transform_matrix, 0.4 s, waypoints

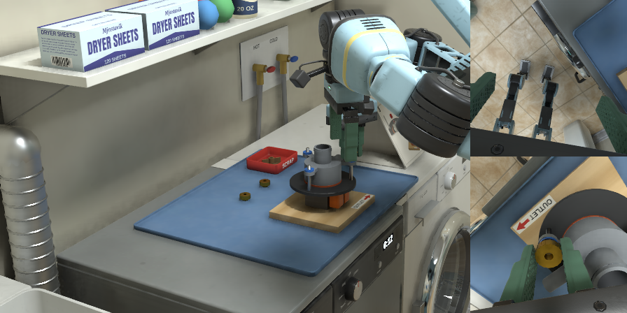R 331 -369 153, 0 0 -100, 92 40 0, 27. L 431 -20 306, 0 0 -100, 0 -100 0, 110. Base. Camera 736 1300 794, -8 -93 -35, -99 10 -5
right matrix: -0.397 0.918 0.000 0.331 0.918 0.397 -0.002 -0.369 -0.002 -0.001 -1.000 0.153; gripper: 0.027
left matrix: 1.000 0.000 0.000 0.431 0.000 -1.000 -0.001 -0.020 0.000 0.001 -1.000 0.306; gripper: 0.110
base: 0.000 0.000 0.000

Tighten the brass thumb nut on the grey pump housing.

right matrix: -0.266 0.964 0.004 0.333 0.964 0.266 -0.007 -0.370 -0.008 0.002 -1.000 0.153; gripper: 0.042
left matrix: 1.000 0.000 0.000 0.432 0.000 -1.000 0.000 -0.020 0.000 0.000 -1.000 0.306
